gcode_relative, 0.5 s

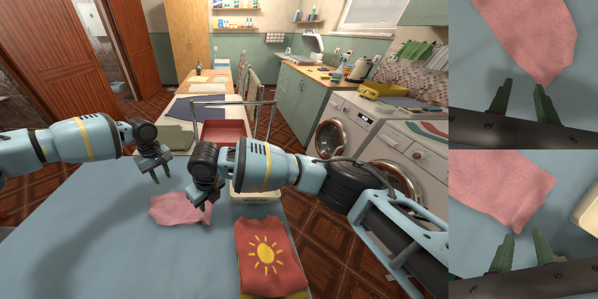R 459 56 896, 5 5 -100, 70 -72 0, 30. L 572 241 896, -6 -6 -100, -68 73 -1, 35. Base. Head 0 39. Camera 188 0 1348, 78 0 -63, 0 -100 0

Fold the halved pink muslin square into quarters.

T1 G91 G1 X26.0 Y1.1 Z-1.7 A-1.6 B0.1 C18.0 S30.4
T2 G91 G1 X-13.8 Y26.4 Z-2.2 A0.6 B-1.9 C20.2 S33.3
